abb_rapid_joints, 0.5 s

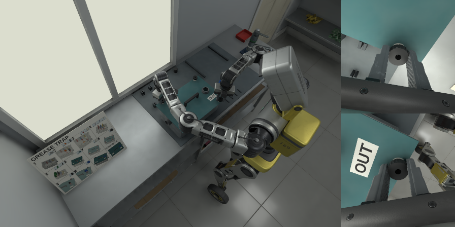R joints 85 21 -83 114 88 -97 150, 344 -26 184, 0 0 -100, -85 -52 0, 27. L joints 90 25 -87 49 88 -92 -150, 599 227 186, 0 0 -100, -10 100 0, 27. Torso joints 467. Base. Camera 90 721 1219, 34 -38 -86, -73 -68 1
T_ROB_R: MoveAbsJ [85.4,21.4,-83.0,113.6,88.4,-96.6,150.3], vmax, fine, tool0;
T_ROB_R: g_MoveTo 27.2;
T_ROB_L: MoveAbsJ [90.1,24.7,-86.7,49.4,87.8,-92.4,-149.7], vmax, fine, tool0;
T_ROB_L: g_MoveTo 27.2;
Set_torso [467.1];
Set_base [0.0,0.0,0.0];

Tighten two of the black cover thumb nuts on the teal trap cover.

T_ROB_R: MoveAbsJ [85.1,21.4,-83.3,113.5,87.9,-96.4,121.3], vmax, fine, tool0;
T_ROB_R: g_MoveTo 42.2;
T_ROB_L: MoveAbsJ [89.3,24.5,-85.4,49.3,86.5,-92.8,-120.2], vmax, fine, tool0;
T_ROB_L: g_MoveTo 42.2;
Set_torso [469.8];
